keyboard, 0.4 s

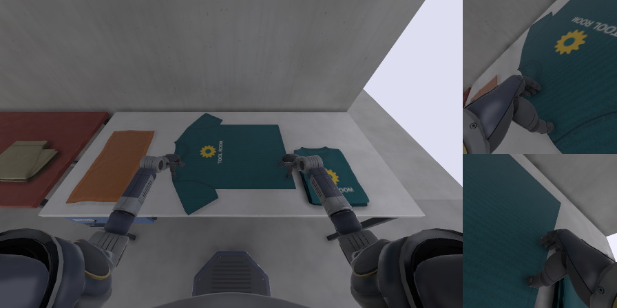R 300 714 462, 0 100 0, 0 0 100, 80, tips 15 0 124, 21 94 125, 4 94 125, -12 95 122, -27 92 108. L -300 715 462, 0 100 0, 0 0 -100, 80, tips 15 0 124, 21 -94 126, 4 -94 125, -12 -95 122, -28 -96 107. Base. Head 0 52. Camera 1536, 0 78 62, 100 0 0

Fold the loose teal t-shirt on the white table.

R> s1 L> r1 s1 x1
